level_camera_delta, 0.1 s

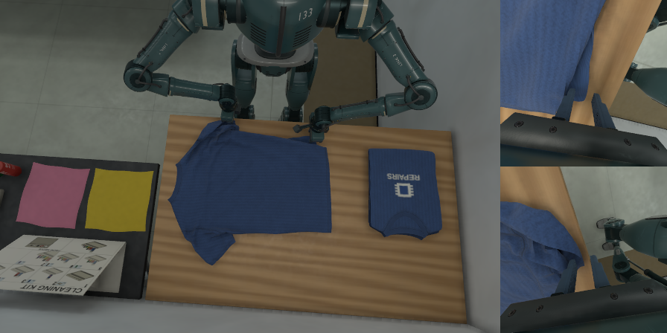R -95 1204 487, -1 100 -1, 15 1 99, 26. L 247 1205 404, -1 100 0, 1 0 100, 32. Base. Camera 2018, -1 98 22, 100 1 0

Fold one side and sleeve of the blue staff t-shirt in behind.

R500518499500500500500 L500517498500501500500 B500500500
